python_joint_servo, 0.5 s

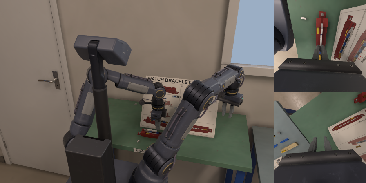R joints 32 8 7 77 -19 87 -1, 383 -473 180, 0 0 -100, 41 91 0, 23. L joints -48 42 7 87 -18 68 -29, 346 -132 68, 0 0 -100, 100 -4 0, 5. Torso joints 483. Base. Camera -766 -379 887, 84 27 -47, 29 -96 -3
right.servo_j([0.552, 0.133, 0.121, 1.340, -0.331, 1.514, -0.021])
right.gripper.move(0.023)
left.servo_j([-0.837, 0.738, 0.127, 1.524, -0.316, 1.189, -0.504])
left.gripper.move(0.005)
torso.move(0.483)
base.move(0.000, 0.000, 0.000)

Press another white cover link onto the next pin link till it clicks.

left.servo_j([-0.840, 0.768, 0.120, 1.510, -0.308, 1.169, -0.472])
left.gripper.move(0.000)
